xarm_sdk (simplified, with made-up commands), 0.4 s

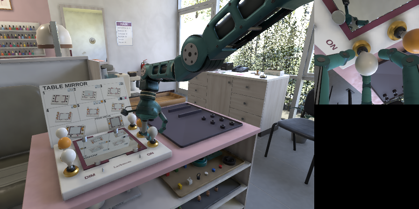R 605 34 91, 16 -21 -96, 58 -77 27, 52, tips 0 -34 152, 30 17 152, -30 18 152. Base. Camera 10 359 427, 82 -49 -30, -51 -86 -2
arm.set_servo_cartesian([605.3, 33.8, 90.8, 164.6, -0.1, 37.3])
arm.set_gripper_position(301)
arm.move_thumb(0.0, -34.0, 152.1)
arm.move_index(29.8, 17.2, 152.4)
arm.move_middle(-30.3, 17.5, 152.4)
base.move(0.0, 0.0, 0.0)

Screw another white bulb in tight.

arm.set_servo_cartesian([604.5, 32.6, 91.7, 164.9, -0.1, 91.2])
arm.set_gripper_position(300)
arm.move_thumb(0.0, -34.2, 152.1)
arm.move_index(29.7, 17.0, 152.5)
arm.move_middle(-30.3, 16.9, 152.5)
base.move(0.1, 0.0, 0.0)
